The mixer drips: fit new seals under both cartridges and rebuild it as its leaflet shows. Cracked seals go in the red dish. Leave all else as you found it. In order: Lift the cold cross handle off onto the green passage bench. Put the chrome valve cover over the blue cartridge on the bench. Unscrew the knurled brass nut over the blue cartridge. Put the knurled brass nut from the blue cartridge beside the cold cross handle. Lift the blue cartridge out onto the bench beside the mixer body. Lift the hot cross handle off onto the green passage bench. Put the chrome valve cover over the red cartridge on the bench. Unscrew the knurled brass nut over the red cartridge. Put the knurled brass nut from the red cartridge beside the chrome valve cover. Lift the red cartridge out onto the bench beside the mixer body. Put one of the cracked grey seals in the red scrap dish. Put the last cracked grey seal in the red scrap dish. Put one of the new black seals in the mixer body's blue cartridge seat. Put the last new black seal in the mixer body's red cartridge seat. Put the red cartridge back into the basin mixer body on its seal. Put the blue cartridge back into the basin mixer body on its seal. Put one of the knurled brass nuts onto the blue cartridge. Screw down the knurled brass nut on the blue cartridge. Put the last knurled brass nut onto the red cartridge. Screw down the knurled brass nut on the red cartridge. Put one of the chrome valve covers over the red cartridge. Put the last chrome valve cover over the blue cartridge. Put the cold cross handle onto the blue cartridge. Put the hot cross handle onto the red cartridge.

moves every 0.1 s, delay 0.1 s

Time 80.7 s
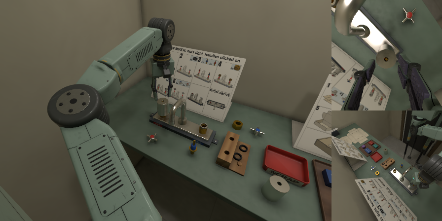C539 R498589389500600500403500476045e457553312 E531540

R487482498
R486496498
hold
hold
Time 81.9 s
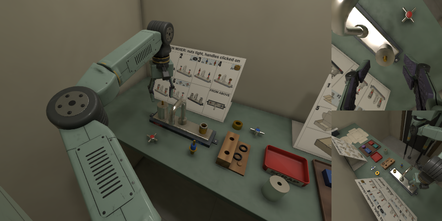C539 R497594389500600500403500476069e457554311 E531540

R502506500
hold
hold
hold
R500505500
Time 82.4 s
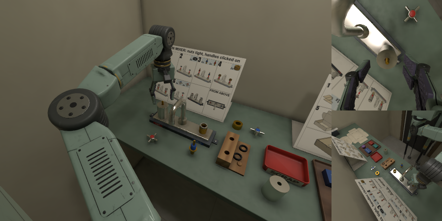C539 R498597389500600500403500476069e456556312 E531540

R500512500
R500520500
R500524500
R500522500
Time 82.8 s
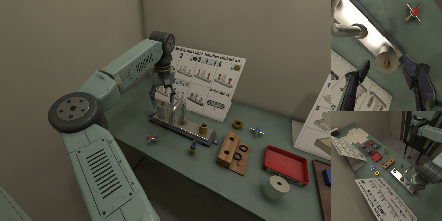C539 R498603389500600500403500476069e455558312 E531540

R500516500
R500508500
hold
hold
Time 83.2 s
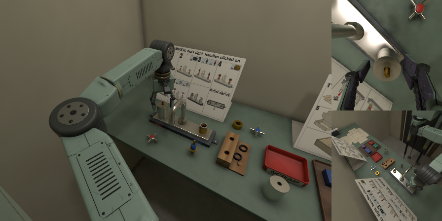C539 R498608389500600500403500476069e454561312 E531540

R500500500500500500467
R500500500
hold
hold
hold
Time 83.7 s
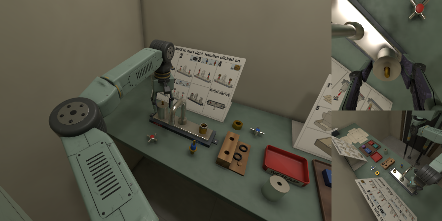C539 R498608389500600500403500476056e454561312 E531540

hold
hold
hold
hold
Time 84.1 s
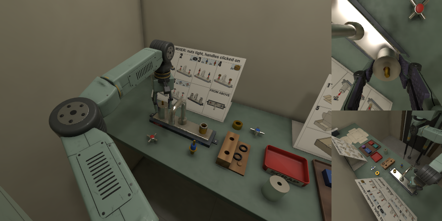C539 R498608389500600500403500476049e454561312 E531540

hold
R500494500
R500487500
R500477500
R500470500
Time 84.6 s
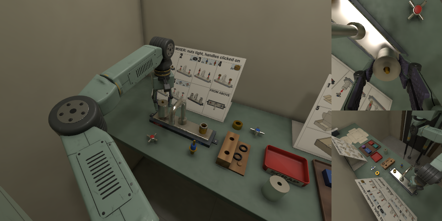C539 R498605389500600500403500476049e454560312 E531540

R500463500
R500460500
R499461500
R497465500
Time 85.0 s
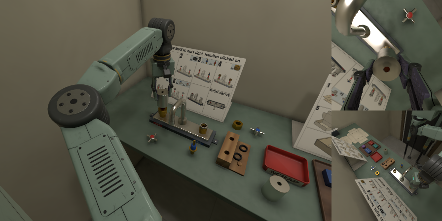C539 R498590389500600500403500476049e457553312 E531540

R486481498
R474500496
R465519496
R463531496
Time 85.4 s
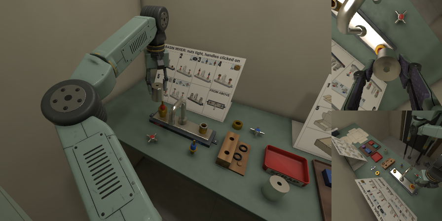C539 R491584388500600500403500476049e457549310 E531540

R463539495
R463542495
R466542495
R474539496
